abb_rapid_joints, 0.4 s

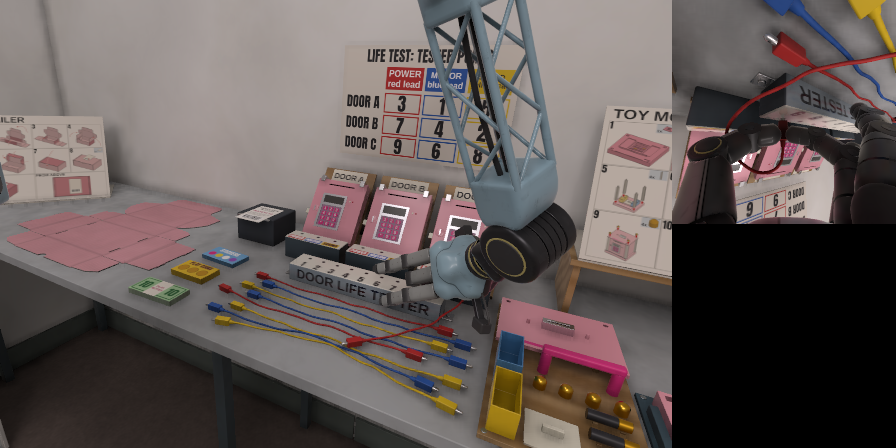R joints -24 66 -13 93 -84 -56 -57, 742 376 59, 6 76 -64, -99 11 4, 5, tips 0 -16 158, 30 95 176, 0 12 160, -30 102 174. Torso joints 590. Base. Camera 375 -188 402, 27 90 -34, 96 -27 5
MoveAbsJ [-23.6,65.6,-13.3,92.8,-83.9,-56.4,-56.6], vmax, fine, tool0;
g_MoveTo 4.8;
Set_thumb [0.0,-15.9,157.8];
Set_index [30.3,95.0,175.9];
Set_middle [0.0,12.2,159.8];
Set_ring [-30.3,102.3,173.8];
Set_torso [589.7];
Set_base [0.0,0.0,0.0];

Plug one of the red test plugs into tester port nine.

MoveAbsJ [-23.7,65.0,-11.3,96.7,-74.5,-52.0,-59.4], vmax, fine, tool0;
g_MoveTo 0.0;
Set_thumb [0.0,-0.2,148.1];
Set_index [30.3,95.0,175.8];
Set_middle [0.0,-13.1,143.8];
Set_ring [-30.3,106.6,170.8];
Set_base [-0.1,0.0,0.0];
